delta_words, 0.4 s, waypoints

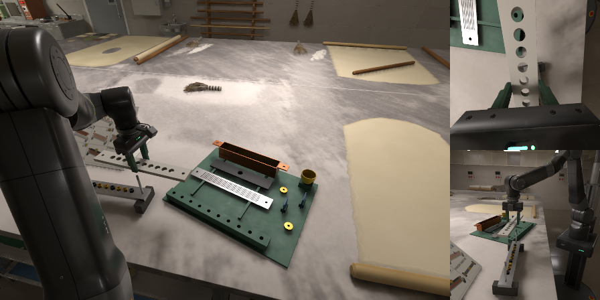R -287 492 569, 2 100 -1, -32 0 -95, 52. Base. Camera 677, 0 61 79, 100 0 0

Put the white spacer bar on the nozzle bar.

R left 162 down 5 away 10 ccw 7 close 10 B500500500
